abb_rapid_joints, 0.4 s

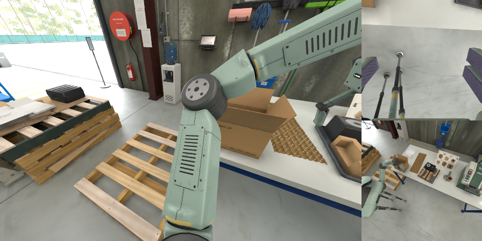R joints 0 120 59 83 61 108 -83, 507 -385 284, -1 -22 -97, -27 -94 22, 120. Torso joints 610. Base. Head 5 35. Camera 244 8 457, 82 7 -57, 9 -100 0
MoveAbsJ [-0.4,120.3,59.0,82.6,60.7,107.5,-82.9], vmax, fine, tool0;
g_MoveTo 119.9;
Set_torso [610.3];
Set_base [0.0,0.0,0.0];
Set_head [5.0,35.0];

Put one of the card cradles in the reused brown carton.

MoveAbsJ [-0.4,120.3,59.0,82.6,60.7,107.6,-82.9], vmax, fine, tool0;
Set_base [11.8,-62.0,-2.3];
Set_head [4.9,35.0];
